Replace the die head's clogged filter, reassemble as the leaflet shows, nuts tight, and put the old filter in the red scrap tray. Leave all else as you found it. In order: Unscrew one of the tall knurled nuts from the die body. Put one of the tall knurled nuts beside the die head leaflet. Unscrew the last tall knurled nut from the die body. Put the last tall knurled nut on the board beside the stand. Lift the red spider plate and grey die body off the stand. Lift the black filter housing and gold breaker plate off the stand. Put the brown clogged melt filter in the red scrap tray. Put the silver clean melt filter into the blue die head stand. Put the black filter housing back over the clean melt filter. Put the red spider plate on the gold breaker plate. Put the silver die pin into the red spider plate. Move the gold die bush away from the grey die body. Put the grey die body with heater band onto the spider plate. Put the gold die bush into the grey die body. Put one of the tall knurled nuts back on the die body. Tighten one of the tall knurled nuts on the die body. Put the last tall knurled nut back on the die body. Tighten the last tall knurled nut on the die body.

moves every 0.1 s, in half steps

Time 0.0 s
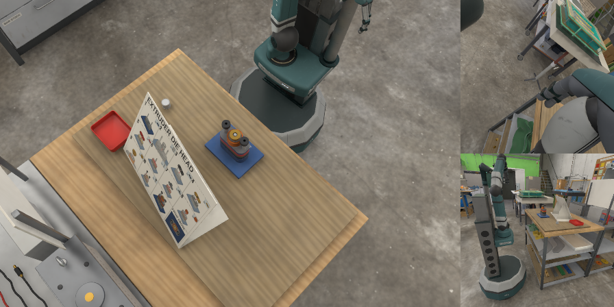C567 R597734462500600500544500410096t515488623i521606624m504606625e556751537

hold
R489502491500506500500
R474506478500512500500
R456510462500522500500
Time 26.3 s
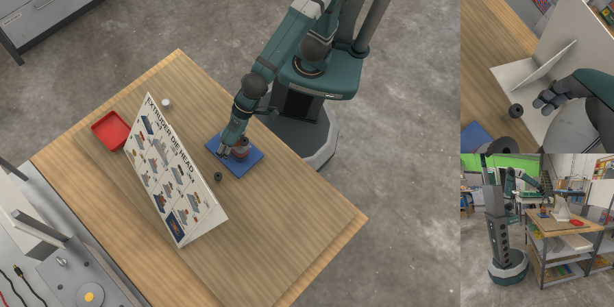C567 R505792378501600501437501423075t512499624i522589626m504589625e573709467

R490500462499496502500t502505501
R508500460499492502500t505507501
R528500471499492502500t509507501
R542500488498494499500t513504501
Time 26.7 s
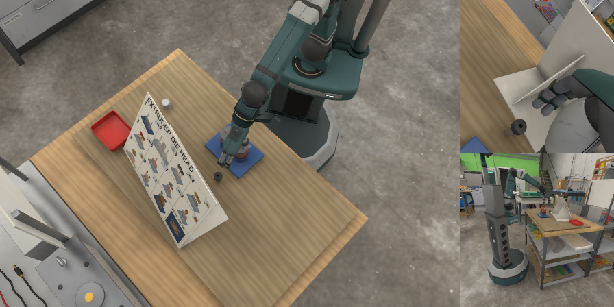C567 R507791371500600500441500419063t509511624i522589626m504589625e571710463

R542502512498496499500t514498501
R529502533500500500500t510493500
R507502543500504500500t504491500
R490500542500508500500t499490500
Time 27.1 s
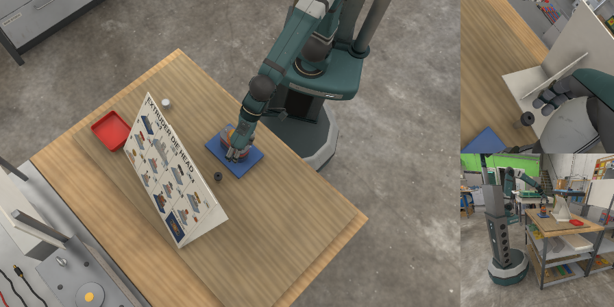C567 R512792377500600500441500420066t526508624i522589626m504589625e575709468

R472500529500510500500t495491500
R460500513500508500500t493495500
R461500490t492499500
R469500471t491505500
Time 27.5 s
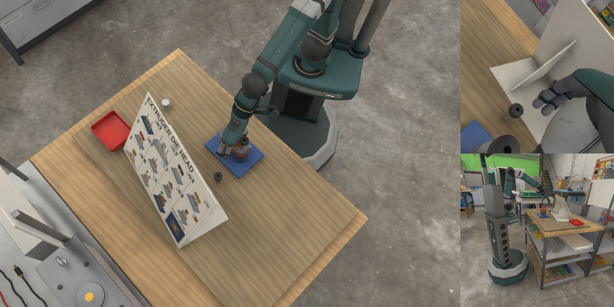C567 R505792378500600501437501422080t516494624i522589626m504589625e573709467

R488500458499496502500t493509500
R508500457499494502500t499511501
R528500471500492500500t505509501
R542500488500492500500t511506501
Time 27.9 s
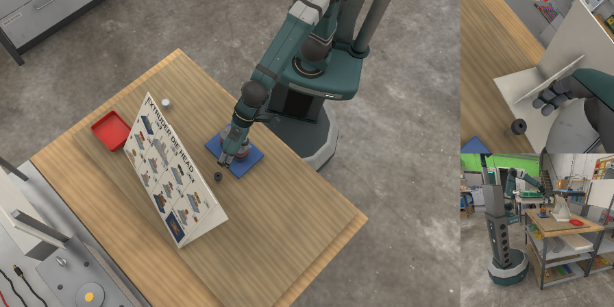C567 R507791371500600501442500419063t504511623i522589626m504589625e571710463

R542502512t515500501
R532504533t513493501
R509504545498506499500t508488501
R488502545498510499500t501486500
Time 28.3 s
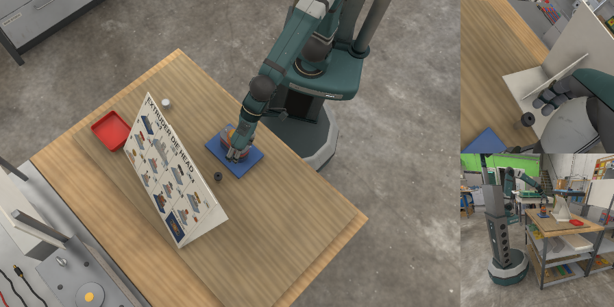C567 R512792377500600500440500420065t524509625i522589626m504589625e575709468

R471500531500510500500t496489500
R460500513500508500500t494493500
R461500490t492499500
R469500471t491504500
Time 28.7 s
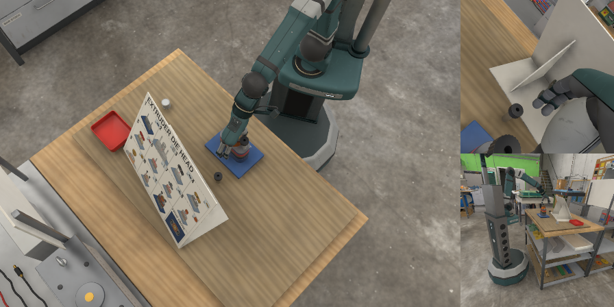C567 R505792378500600500437500423080t516494624i522589626m504589625e573709468

R488500458500496500500t494509500
R508500457499492502500t500510501
R528500471499492502500t506508501
R542500488500492500500t511505502
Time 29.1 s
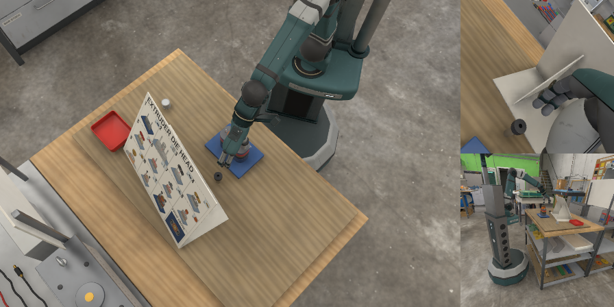C567 R507791371500600500441500419063t504511623i522589626m504589625e571710463

R542502512t516500501
R532504533t514493501
R508504546498506499500t508489500
R488502545498508499500t501487500
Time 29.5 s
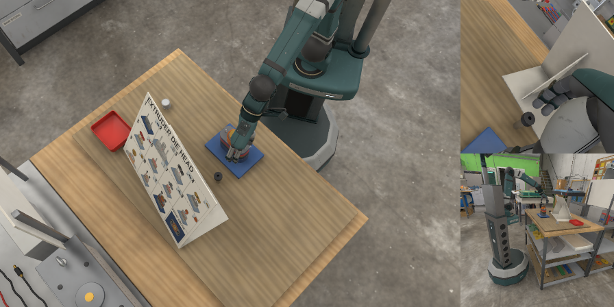C567 R512791377500600500440500420066t525508624i522589626m504589625e575709468

R471502531500510500500t496490499
R460500513500508500500t494493500
R459500489t493498500
R469500471t491503500
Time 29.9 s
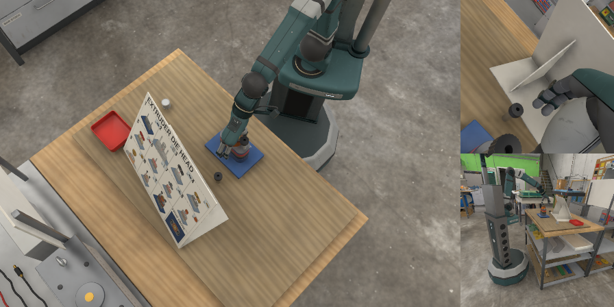C567 R505792378501600501437501423080t517494624i522589626m504589625e573709467

R488500458499496502500t493508500
R508500457499492502500t500510501
R528500471499492502500t506508501
R540500490500494500500t512505501
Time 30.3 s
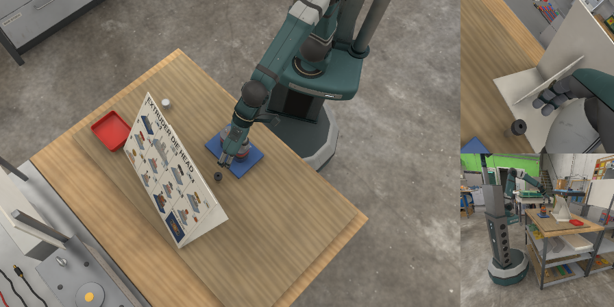C567 R507791370500600500441500419063t506512623i522589626m504589625e571710463

R541502514498496499500t513498501
R532504533498500499500t512491501
R511504546498506499500t506488500
R488502545500508500500t500488500
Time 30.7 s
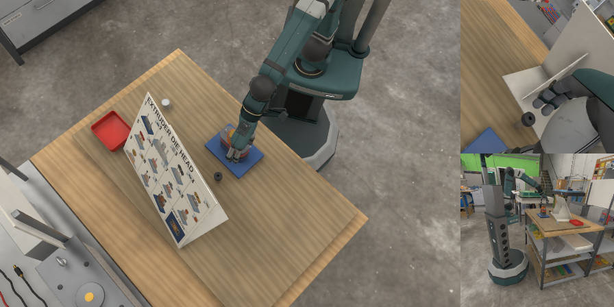C567 R512792377500600500440500420067t522507624i522589626m504589625e575709468

R470500529500508500500t496491499
R461498511500508500500t495496500
R462500489t495501500
R470500474t495503500
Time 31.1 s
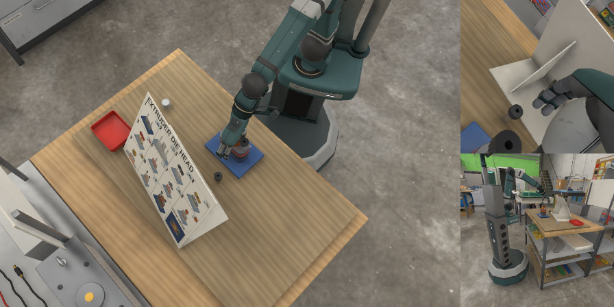C567 R505791377500600500437500422074t516500624i522589626m504589625e573709467

R490502462500496500500t497505500
R511500462500492500500
R529500475499492502500t501503501
R539500491499492502500
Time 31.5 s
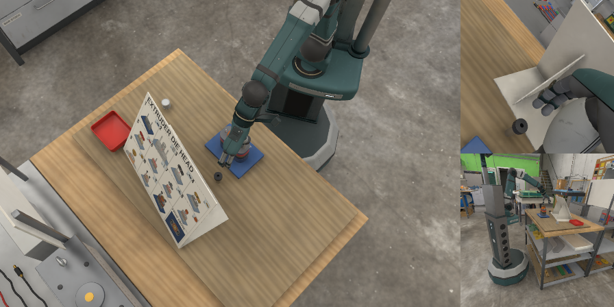C567 R508792371500600500441500419067t513507624i522589626m504589625e571710463

R538500511t502500501
R531500529t502497500
R510500540500504500500t501495500
R492500540500508500500t499495499
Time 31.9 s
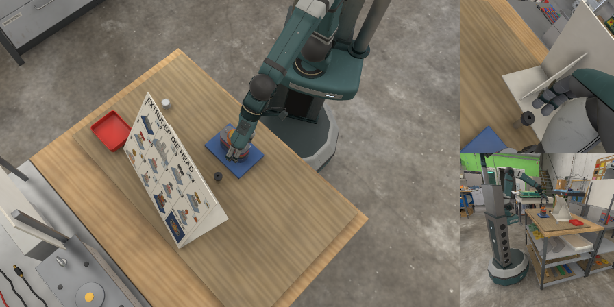C567 R512792377500600500441500420069t517505625i522589626m504589625e575709469

R489500525t498496499
Rt498498499
Rt499500500
hold
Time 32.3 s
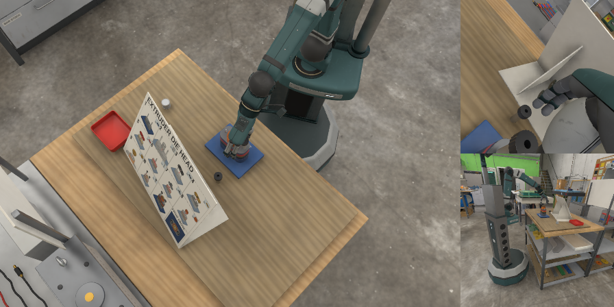C567 R511792379500600500439500420071t516503624i522589626m504589625e576708470

R500500503t499507500i500496500m500495500
R508498509t499506500
R514496517i500496500m500495500
R519496521t500505500i500496500m500495500
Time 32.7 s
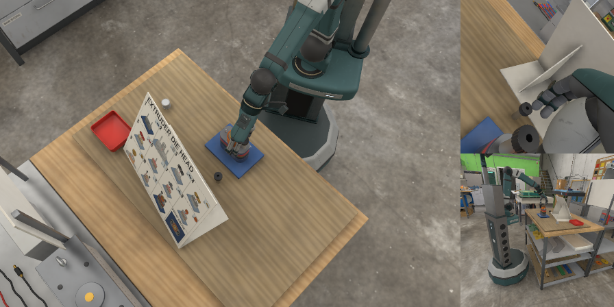C567 R513791382500600500439500420061t515508624i521585626m504584625e577708472

R517496520t500505500i500495500m500495500
R511498512t500505500m500495500
R503500505t500504500i500495500m500495500
Rt500504500i500495500m500495500
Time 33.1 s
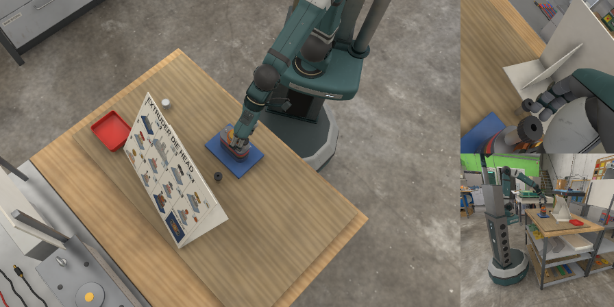C567 R515791384500600500439500420050t515514624i521579626m504578625e580708475

Rt500504500i500495500m500495500
Rt500504500i500495500m500495500
Rt500504500i500494500m500495500
Rt500504500i500494500m500495500
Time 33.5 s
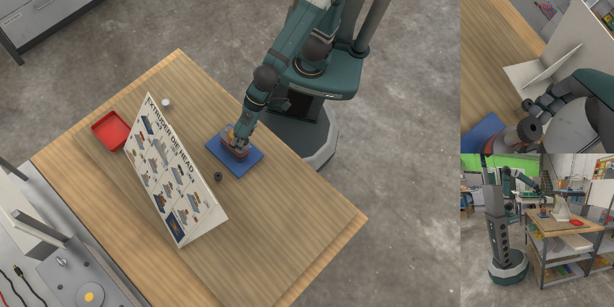C567 R515791384500600500439500420039t515518624i521573626m504572625e580708475

Rt500504500i500494500m500495500
Rt500504500i500494500m500495500
Rt500504500i500494500m500495500
Rt500504500i500494500m500495500
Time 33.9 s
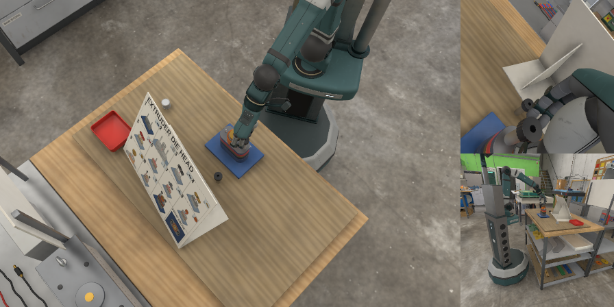C567 R515791384500600500439500420028t515523624i521566626m504566625e580708475

Rt500504500i500499500m500495500
Rt500505500m500495500
Rt500499500m500495500
Rt500503499i499495499m500499499
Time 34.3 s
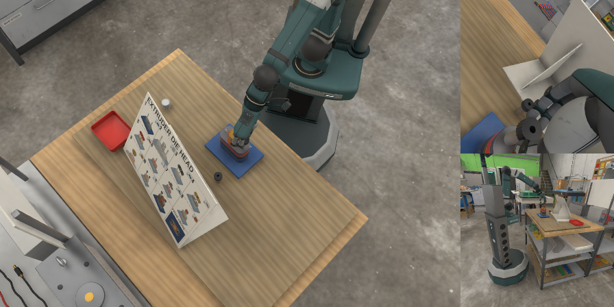C567 R515791384500600500439500420025t515523625i521566626m504562626e580708475

Rt501510498i499491498m500497498
Rt501513497i499491497
Ri500492498
Rt500512497i500492498m500497499
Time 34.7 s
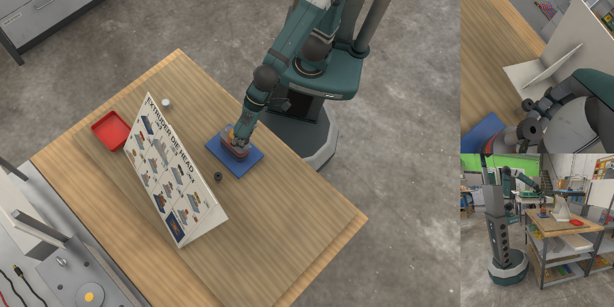C567 R515791384500600500439500420023t515525624i521564625m504562625e580708475

R500496500
R500490500m500496499
R500484500
R500482500
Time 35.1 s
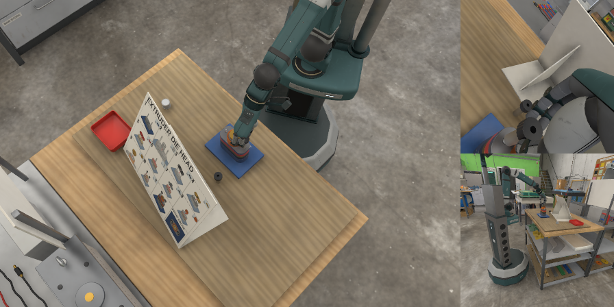C567 R515789384500600500439500420023t515526624i522564626m504562626e580708476

R500488500
Rt501512497i499490497m501495498
Rt501514497i499489497
Rt502516496i499488496m501494497
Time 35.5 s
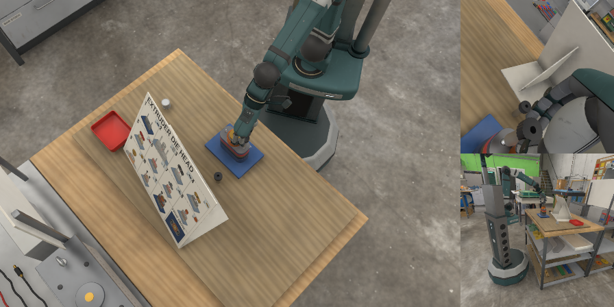C567 R515788384500600500439500420022t515525624i521563626m504562625e580708476

R503498500
R514494496500498500500
R531492495500494500500i499490497m500495498
R556512493500488500500
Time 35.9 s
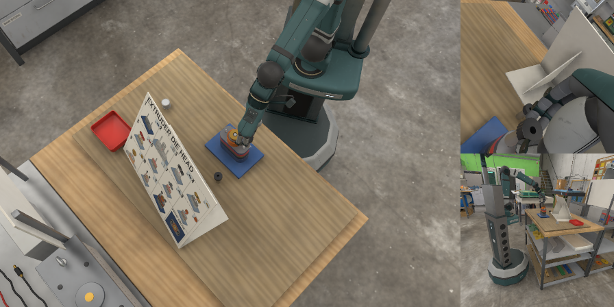C567 R519787383500600500442500419022t515525624i521563625m504562625e581708477

R577536490500482500500
R586552489500480500500
R586562492501480498500
R582572497501482498500
